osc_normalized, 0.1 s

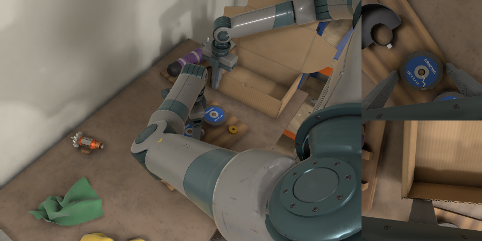R 496 -470 842, 0 1 -100, -99 12 1, 0. L 466 -215 839, 0 0 -100, 72 -69 0, 114. Base. Camera 148 402 1730, 32 -55 -77, -85 -52 2

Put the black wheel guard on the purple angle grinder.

[-0.002, -0.013, 0.000, 0.000, 0.000, -0.009, 1.00, 0.000, -0.001, -0.004, 0.000, 0.000, 0.000, -0.78, 0.000, 0.000, 0.000]
